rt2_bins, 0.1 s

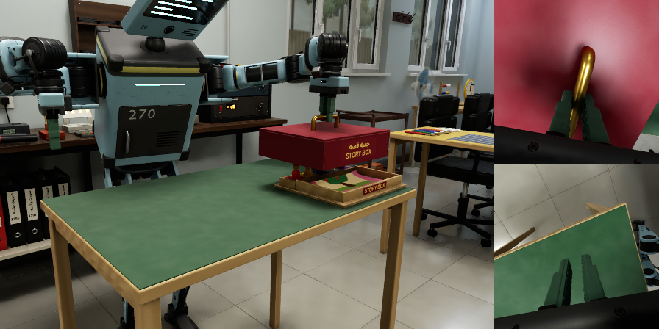R 470 -363 172, 0 1 -100, -100 -1 0, 15. L 597 373 213, -1 -1 -100, -98 -17 1, 14. Base. Camera 1509 -438 343, -84 49 -23, 50 86 1

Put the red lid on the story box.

0 128 128 128 128 128 128 221 138 135 124 128 128 128 255 128 128 128
